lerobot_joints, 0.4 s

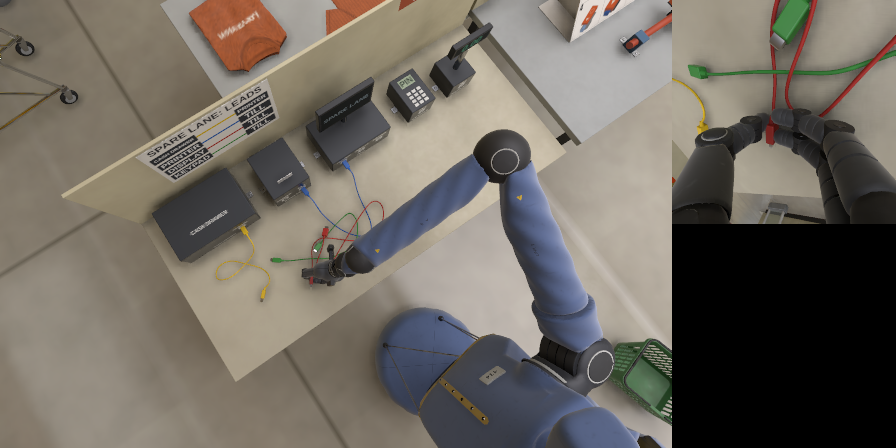R joints 114 17 -124 115 -37 -3 -39, 704 116 11, 19 36 -91, -68 -62 -39, 3, tips 0 -30 181, 15 -6 166, -15 -3 169. Torso joints 570. Base. Camera 633 99 1339, 12 -12 -99, -69 -72 1
{"j1.pos": 114.5, "j2.pos": 17.2, "j3.pos": -124.1, "j4.pos": 114.7, "j5.pos": -36.6, "j6.pos": -2.6, "j7.pos": -39.0, "grip.pos": 2, "thumb_x.pos": 0.0, "thumb_y.pos": -29.7, "thumb_z.pos": 180.9, "index_x.pos": 15.2, "index_y.pos": -6.3, "index_z.pos": 165.9, "middle_x.pos": -15.2, "middle_y.pos": -2.6, "middle_z.pos": 168.8, "t1.pos": 570.4, "forward.pos": 0.0, "left.pos": 0.0, "turn_left.pos": 0.0}

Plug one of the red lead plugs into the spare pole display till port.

{"j1.pos": 113.9, "j2.pos": 12.6, "j3.pos": -122.2, "j4.pos": 114.0, "j5.pos": -43.1, "j6.pos": -9.4, "j7.pos": -17.3, "grip.pos": 0, "thumb_x.pos": 0.0, "thumb_y.pos": -14.8, "thumb_z.pos": 177.4, "index_x.pos": 15.2, "index_y.pos": -11.6, "index_z.pos": 163.1, "middle_x.pos": -15.2, "middle_y.pos": -12.5, "middle_z.pos": 163.0, "t1.pos": 571.2, "forward.pos": 0.0, "left.pos": 0.0, "turn_left.pos": 0.0}
